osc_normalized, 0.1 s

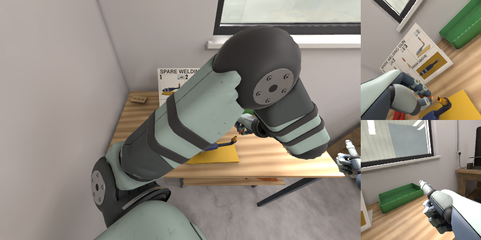R 597 -65 1071, 9 86 -51, 100 -6 7, 0, tips 55 80 67, 19 34 50, 5 31 48, -10 29 45. L 495 171 1045, 5 10 -99, -35 -93 -11, 1, tips 13 -30 104, 20 -41 105, 6 -46 105, -8 -36 47. Base. Head 52 49. Camera 104 59 1487, 41 52 -75, 78 -62 0

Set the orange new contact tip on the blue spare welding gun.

[0.000, 0.000, 0.000, 0.000, 0.000, 0.000, 1.00, 0.000, 0.000, 0.000, 0.000, 0.000, 0.000, 0.000, 0.000, 0.000, 0.000, 0.000, 0.000, 0.000, 0.005, -0.004, 0.000, 0.000, 0.000, 1.00, 0.000, 0.000, 0.000, 0.000, 0.000, 0.000, 0.000, 0.000, 0.000, 0.000, 0.000, 0.000, 0.000, 0.000, 0.000, 0.000, 0.000]
